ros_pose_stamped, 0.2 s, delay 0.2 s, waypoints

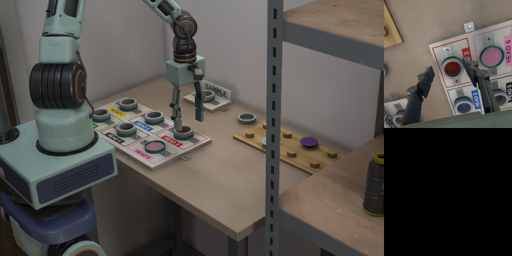R 427 33 74, 0 -1 -100, -100 -2 0, 68. Base. Camera -537 -1224 876, 54 70 -47, 77 -63 -5
pose: {position: {x: 0.4271, y: 0.0326, z: 0.0738}, orientation: {x: 0.715, y: -0.699, z: 0.002, w: 0.002}}
gripper: {position: 0.0683}
base: {forward: 0.0000, left: 0.0000, turn_left: 0.000}

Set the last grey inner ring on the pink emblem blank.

pose: {position: {x: 0.5313, y: 0.0205, z: 0.0735}, orientation: {x: 0.715, y: -0.699, z: 0.004, w: -0.002}}
base: {forward: 0.0003, left: -0.0003, turn_left: -0.001}
